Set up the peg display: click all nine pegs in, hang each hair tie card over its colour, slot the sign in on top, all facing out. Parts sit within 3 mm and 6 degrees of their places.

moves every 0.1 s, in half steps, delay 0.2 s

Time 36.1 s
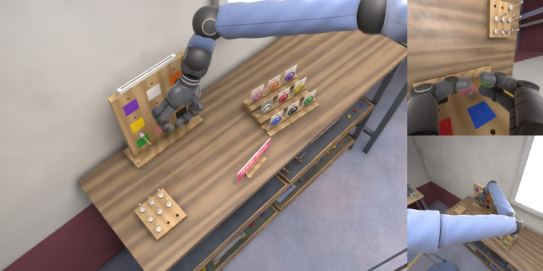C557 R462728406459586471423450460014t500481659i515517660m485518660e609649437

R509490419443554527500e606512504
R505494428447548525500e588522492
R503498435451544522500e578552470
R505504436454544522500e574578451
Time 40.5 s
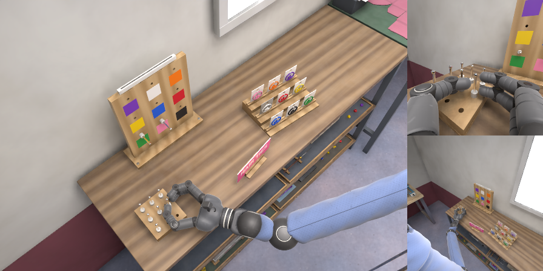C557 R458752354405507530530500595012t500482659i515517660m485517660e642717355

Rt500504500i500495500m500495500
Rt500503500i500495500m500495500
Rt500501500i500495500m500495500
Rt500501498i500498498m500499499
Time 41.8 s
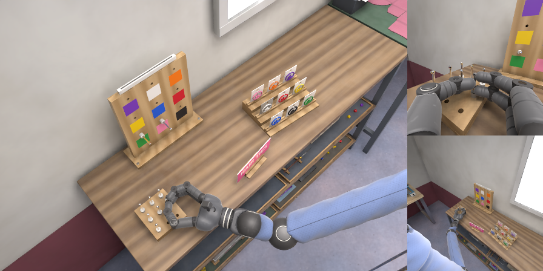C557 R458752355405507530530500595000t500489659i515510660m485509660e641717355

Rt500508495i500493496m500495497
R501488498
R501474498
R505460503507494497500t500509494i500492495m500493496e511488537
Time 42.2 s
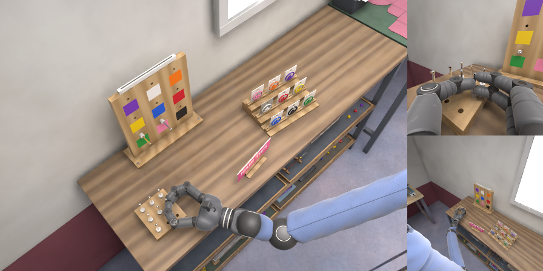C557 R458752354405507530530500595000t500489659i515510661m485509660e642717356

R514448512517484492500e525470584
R526444532531470487500e550452616
R539446553544454481500t500510493i500491495m500492496e577438622
R547454566553446478500e583432616
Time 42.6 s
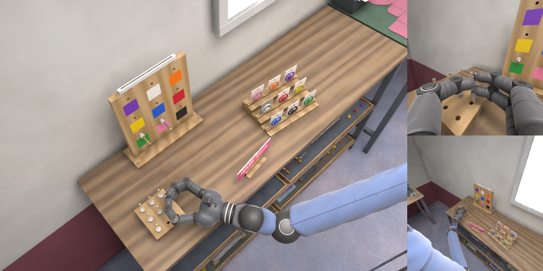C557 R459745355404508526526494596000t500489659i515510660m485509660e644714363

R546462567553446478500t500511493i500490495e566430610
R540470566551448479500e538420619
R536476565549448477500t500512492i500489494m500491495e510402639
R532480570549448478500e491386649
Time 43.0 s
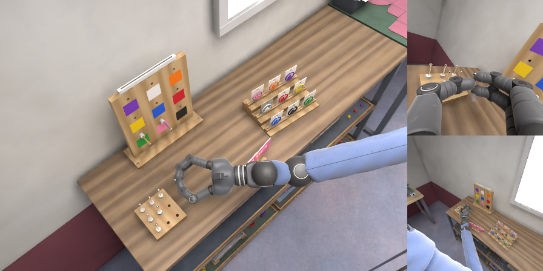C557 R468736369402520494486456589000t500489659i515510661m485509660e660698391

R530484571549448478500
R526488568546450478500
R524490569546452478500e456422584
R519494566546452478500e448454549
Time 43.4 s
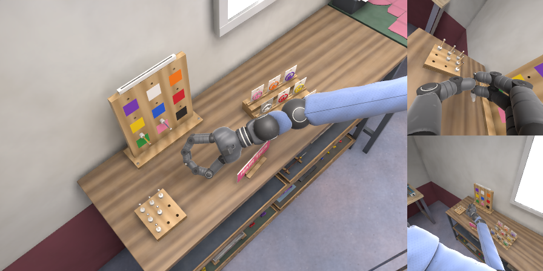C557 R475733382413540472451434557000t500489659i515510661m485509660e657676418

R514496565546454478500e435458543
R511496563543454479500e424442552
R507498565543454479500
R504500565543456479500
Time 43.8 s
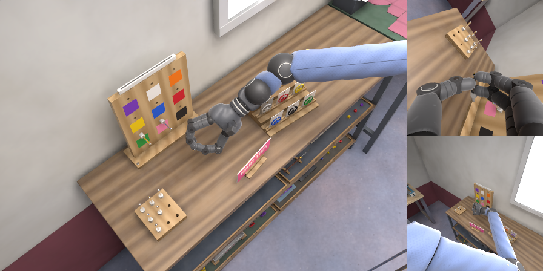C557 R479734396431562463430430515000t500489659i515510661m485509660e646666428

R499502567546456478500
R495504569546454478500
R489504567544456477500
R483504558539464481500
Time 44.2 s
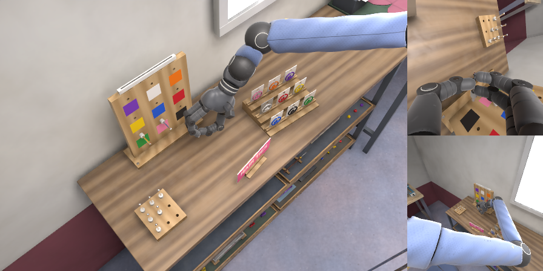C557 R480736410452581467423443471000t500489659i515510661m485509660e628654437

R482502545532472485500
R485502529519482489500
R488496518512490493500
hold
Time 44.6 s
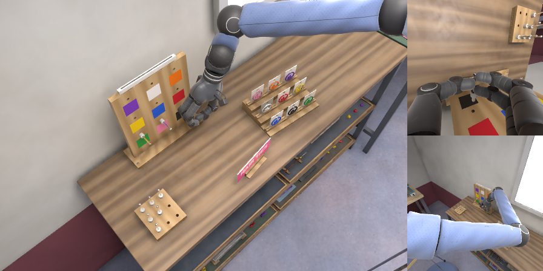C557 R478737422468592479429462441000t500489659i515510661m485509660e612646439

hold
hold
R499498497
R499498497
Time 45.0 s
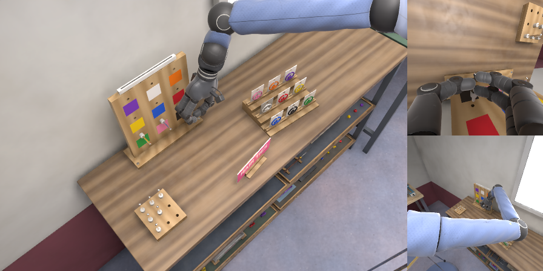C557 R477737424471594481430466438000t500489659i515510661m485509660e610645439

hold
hold
R494498506502498501500
R488498514
R487500513
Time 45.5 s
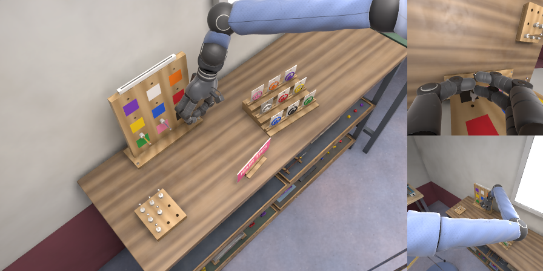C557 R476738424471594481430466438000t500489659i515510661m485509660e610645439

R488502507
R491504503
R493502503
R495502504
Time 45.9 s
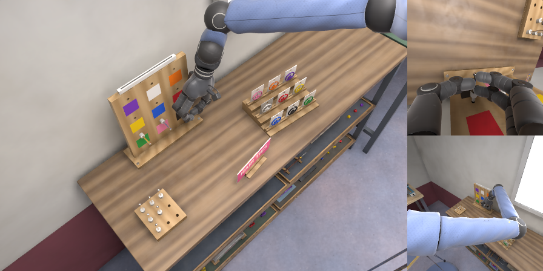C557 R473739427471594481430466437000t500489659i515510661m485509660e606645439

R495500504
R493498507
R489496512
R488494511
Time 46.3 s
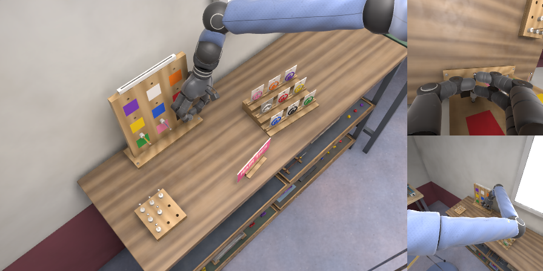C557 R472739428470594482430466437000t500489659i515510661m485509660e605645438

R489494512
R486492517
R483492518
R484494516
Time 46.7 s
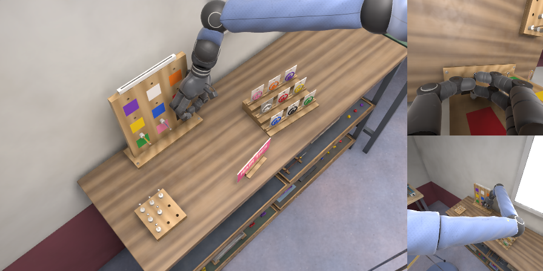C557 R471739430471594481430466437000t500489659i515510661m485509660e604645438

hold
hold
R496492502
R504490498
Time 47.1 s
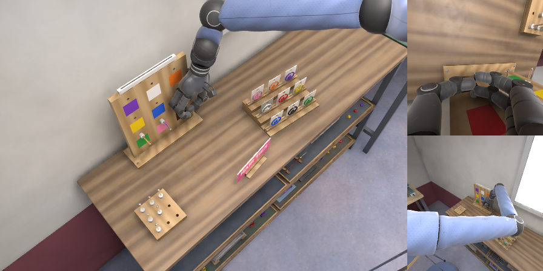C557 R471739430471594481431466437000t500489659i515510661m485509660e603645438

R505492496
hold
hold
hold
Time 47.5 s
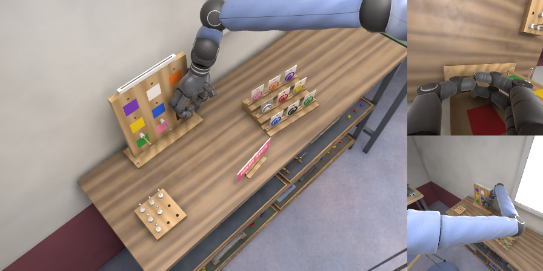C557 R471739430471594481430466437000t500489659i515510661m485509660e604645439

R502492494
hold
hold
R502494497t500509494i500492496m500493496
R501494498t500503498i500497499m500498499
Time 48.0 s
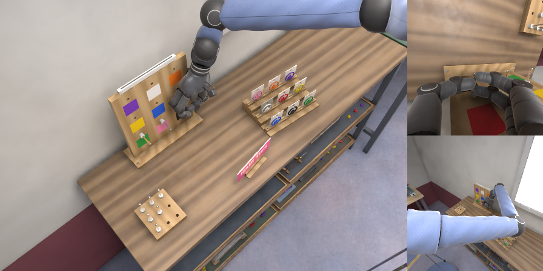C557 R471738430471594481430466437000t500489659i515509661m485509661e604644439

R502494497t500499500i500501500m500501500
R503492495t500498500i500502500m500502500
R509482494t500496500i500504500m500504500
R516468491500502500500t500495500i500505500m500505500
R525456473489510505500t500493500i500507500m500508500
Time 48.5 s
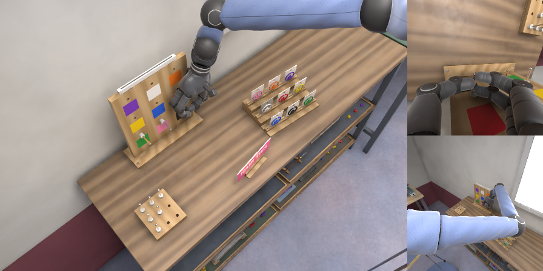C557 R471738430471594481430466437000t500487660i515510661m485510661e605644439

R527452449477522509500t500495499m500506500
R520458427463536516500e583532498
R509466412452546521500t500500499e597538493
R501478409449548521500m500500499
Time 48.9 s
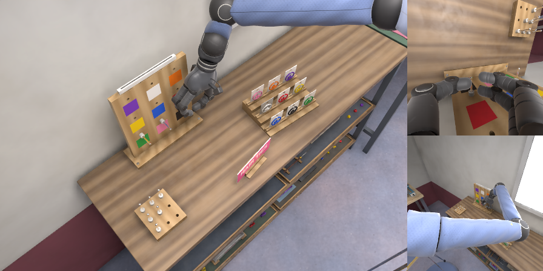C557 R476729423464590476426457449014t500481659i515517661m485517661e618646440

R493484411449546521500e591558469
R489492408451546523500e586546473
R486498403448550523500e586528480
R485502393444554525500e576526481
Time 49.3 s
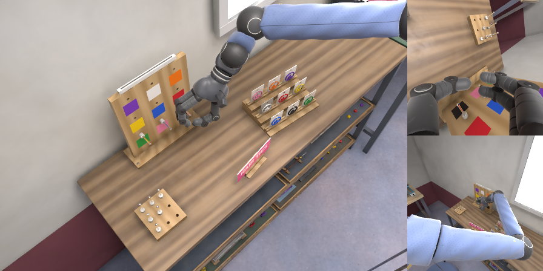C557 R475724404442573464423436495014t500481658i515518661m485518660e636656436

R483506390445554528500e559534473
R482510387446552526500e539548464
R482512391449550526500e521570447
R481518396450550524500e516600419
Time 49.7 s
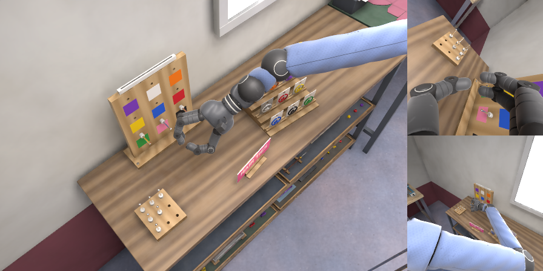C557 R471724383419548467442433546014t500481658i515518661m485518660e647662431

R482520398453548524500e513624391
R482522398457546521500e507634367
R480524397457546521500e496634352
R479526399457546521500e475618355
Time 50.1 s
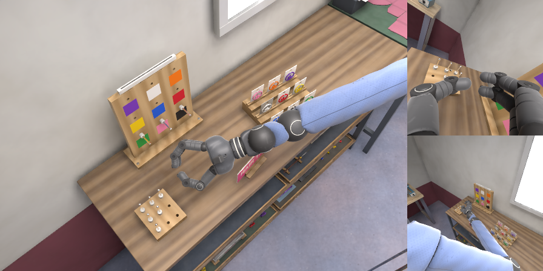C557 R466727363405526484473449582014t500481658i515518661m485518660e648685411

R481530403458546520500e464606353
R484528410462544518500e452588359
R487530419466538515500e453574365
R488526432469534513500e462560371
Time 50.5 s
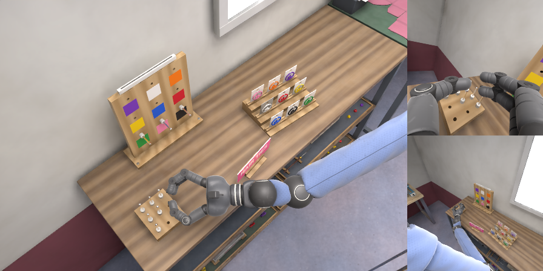C557 R462732344401512509506476597014t500481658i515518661m485518660e642706383

R493524449476526510500
R498516467486518507500
R501512484492510504500
hold
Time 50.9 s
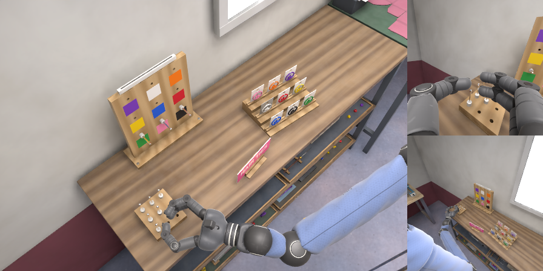C557 R460737333404507527527497596014t500481658i515518661m485518660e636715361

hold
hold
hold
hold
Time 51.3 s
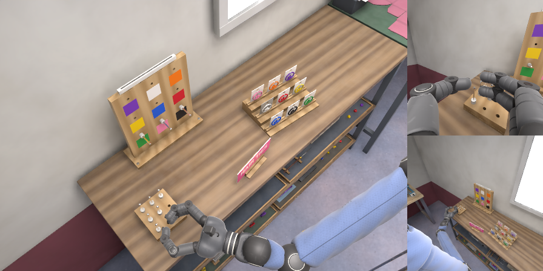C557 R460738332405507530530500595014t500481658i515518661m485518660e636716359

hold
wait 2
R498512499
R498526499
R493540500
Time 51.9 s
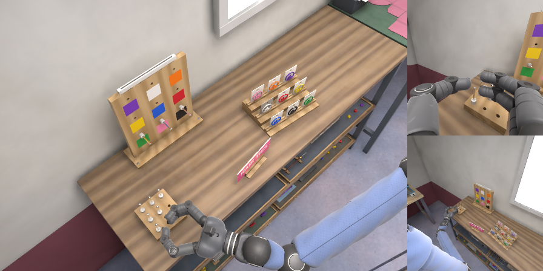C557 R460738332405507530530500595014t500481658i515518661m485518660e636716359

R486548503e484502492
R476548508e473502494
R469540510e469502496
R468524508
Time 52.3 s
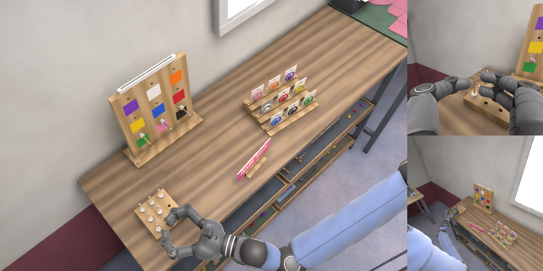C557 R458747332405506530530500595014t500481658i515518661m485518660e632717356

R475508505
R486498503
hold
hold
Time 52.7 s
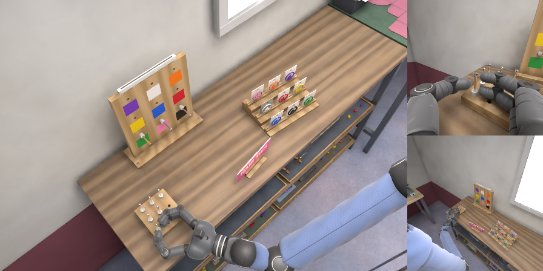C557 R452752334405506530530500595014t500481658i515518661m485518660e628717355

hold
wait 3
Rt500505500i500494499m500495500
hold
Rm500495500
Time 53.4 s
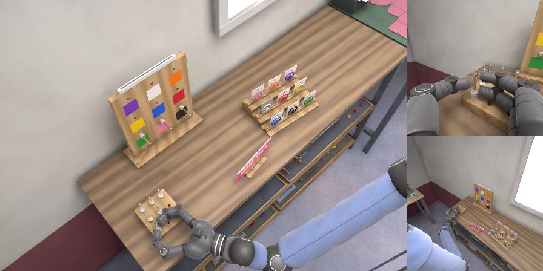C557 R452752334405507530530500595014t500481658i515518661m485517660e628717355

Rt500503500i500495500m500495500
Rt500503500i500495500m500495500
Rt500504500i500495500m500495500
Rt500504500
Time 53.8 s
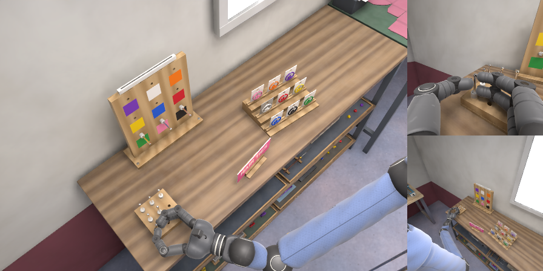C557 R452752334405507530530500595002t500487659i515511660m485511660e628717355

Rt500501498i500499499m500499499
Rt500505496i500495497m500496497
Rt500509493i500492495m500492495
Rt500511493i500491495
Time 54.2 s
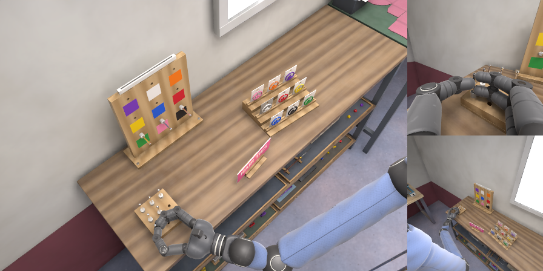C557 R452752334405507530530500595000t500488659i515509660m485509660e628717355

Rt500512493i500490495m500491495
hold
hold
hold
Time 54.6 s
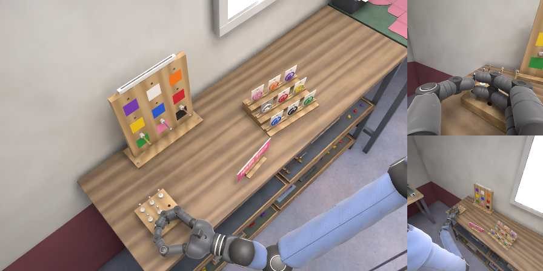C557 R452752335405507530530500595000t500488659i515509660m485508660e628717355

R501484498
R504466498503498499500
R514446500511490495500e518482553
R525434505520480492500e535470588
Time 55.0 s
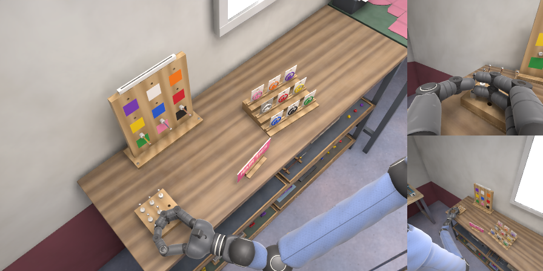C557 R452750335405506530530500595000t500489659i515509660m485508660e628717357

R533430520534466485500e563458610
R534434528548452479500e582446618
R531438536553446478500e562424645
R525448538552446480500e524400668
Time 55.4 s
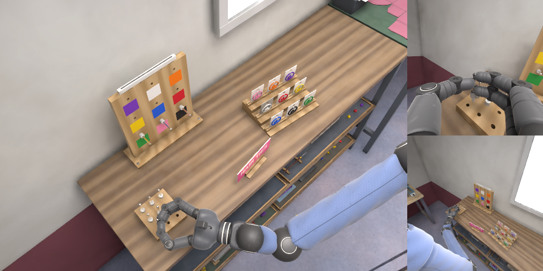C557 R456739336402510518517485597000t500489659i515509660m485508660e636712370

R514458543549448480500e496386671
R506462548547450481500e480380655
R503466546545452480500
R501468549543454479500
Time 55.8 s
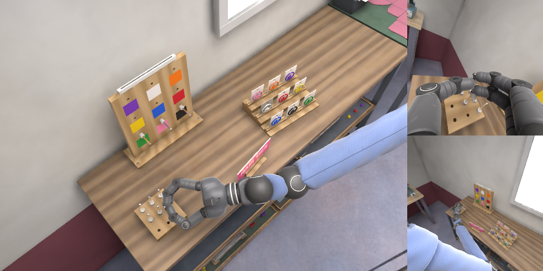C557 R461728345404525485474447581000t500489659i515509660m485508660e641689408

R497472551541456479500
R493472553539458481500
R488472554539458481500
R484476557541458479500
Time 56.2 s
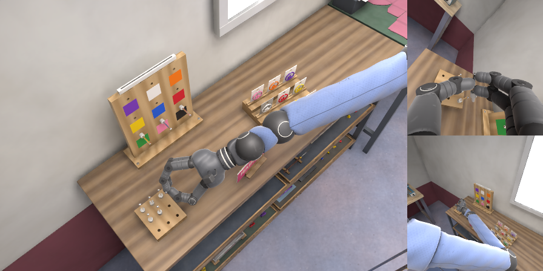C557 R462723354416544468445432549000t500489659i515509660m485508660e632668428

R481476557541460479500e420430540
R479476560539460481500e418456517
R475478563541458482500e408456511
R468478565542458480500
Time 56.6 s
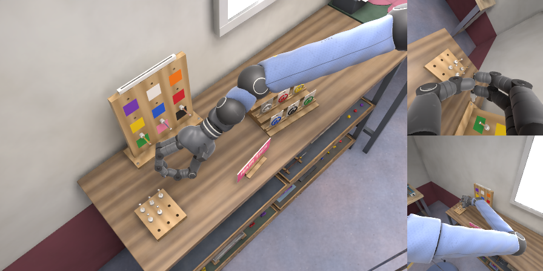C557 R459720367433564463428431511000t500489659i515509660m485508660e617654436

R463480569543458479500
R460480574546458478500
R458480573545458480500
R461484561537466481500
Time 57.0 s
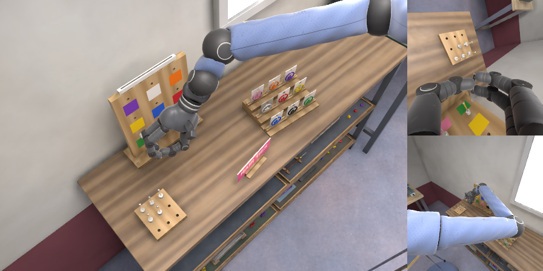C557 R453717381453582467423443470000t500489659i515509660m485508660e595639438

R470488545529474486500
R480490530521482490500
R487492515513490495500
hold
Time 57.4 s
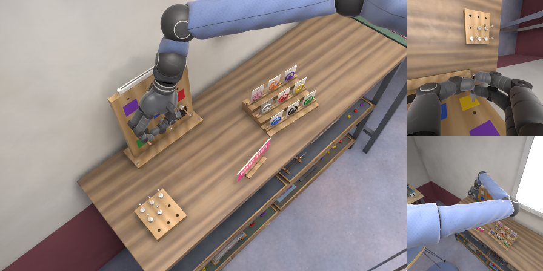C557 R446715394468592479429462441000t500489659i515509660m485508660e578627437

hold
hold
hold
hold
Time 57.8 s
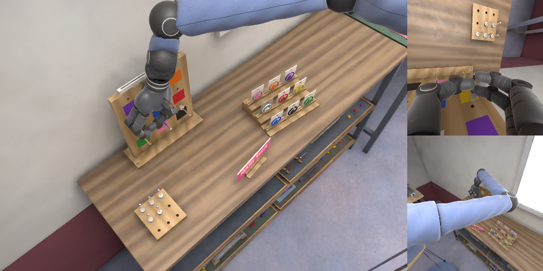C557 R445715395470594481430465438000t500489659i515509660m485508660e576626436

hold
R494496506
R488496514
R487498513t500512492i500489493
R490502508
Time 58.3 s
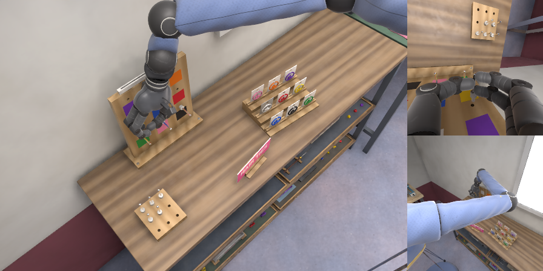C557 R444715397470594482430466438000t500489659i515509660m485508660e575626436

R491502503
R492502502
R493502500
R493500503
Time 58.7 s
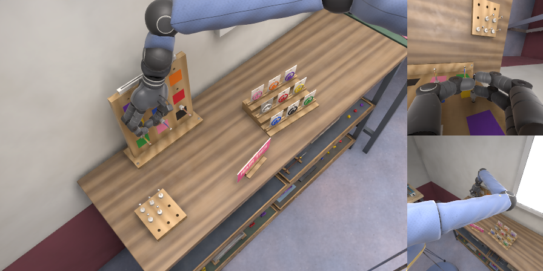C557 R442716399471594481430466438000t500489659i515509660m485508660e573626435

R493498507
R491496510
R491494510
R489494512
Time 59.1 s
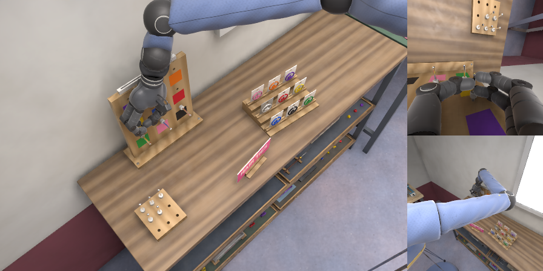C557 R440716400470594481430466438000t500489659i515509661m485508660e572626435

R487494515
R484494516
R487494513i500490494m500491495
hold
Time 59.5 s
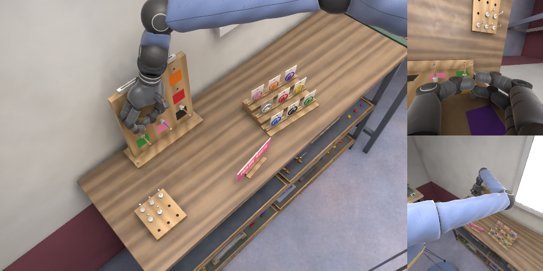C557 R439716401471594481430466437000t500489659i515509660m485508660e571625434

hold
R497494505
R504492498
R505492496
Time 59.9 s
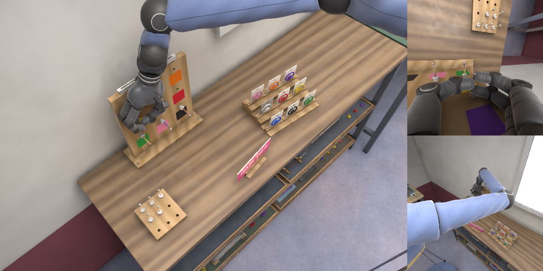C557 R439716401471594481430466438000t500489659i515509660m485508660e571625434

Re498490503
hold
hold
hold
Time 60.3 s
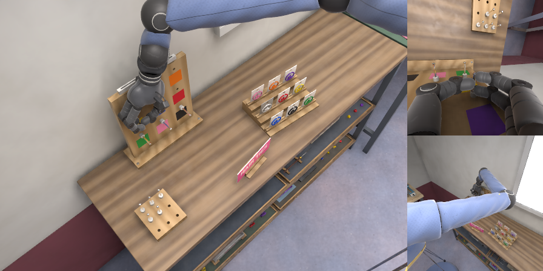C557 R439715402471594481430466438000t500489659i515509660m485508661e571624435

R502494497t500509494i500492496m500493495
R499494497t500503498i500497499m500497498
Rt500499500i500501500m500501500
R503492495t500498500i500502500m500503500
R511482495t500497499i500504500m500504500
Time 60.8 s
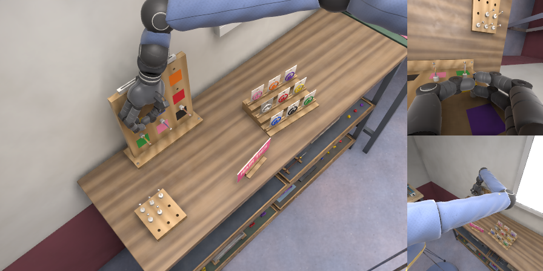C557 R439715401471594481430466438000t500488659i515509660m485508660e571624435

R517472492500502500500t500495500i500505500m500505500
R532464478489510505500t500494500i500507500m500508500
R543466457477522509500
R549480441464534514500e603550526
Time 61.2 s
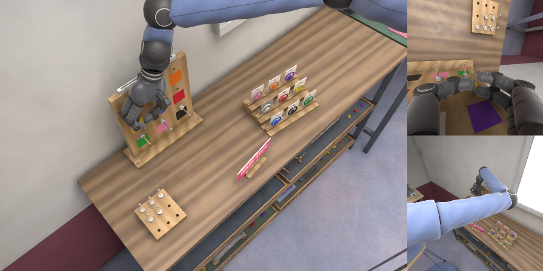C557 R443710400469593480429463441009t500483659i515514660m485514660e576624437

R544492431456542519500e619562520
R537506431452546521500e623560515
R526512436452544521500e609540513
R521520437453542519500e600542505
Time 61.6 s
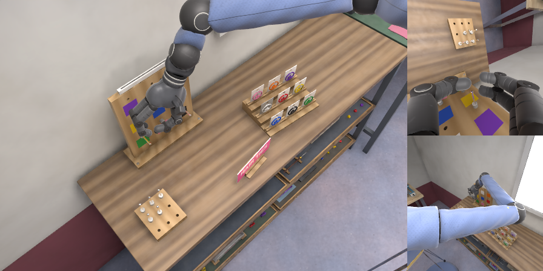C557 R451708387451581467422442476015t500481659i515517660m485518661e599635442

R517522442455542520500e597564488
R516526444458542520500
R516526448458540520500
R514528447458540520500
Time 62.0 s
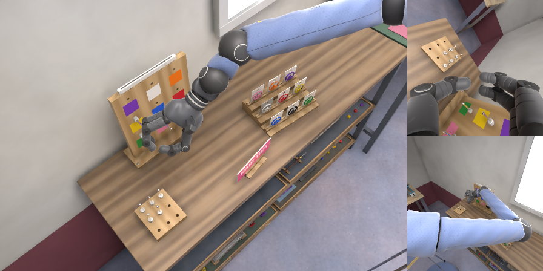C557 R454712375431562463429432519015t500481659i515518660m485518661e618646440

R512528450459540521500
R509530451459542521500
R509532451459542521500e559602424
R509536451458544520500e552606412
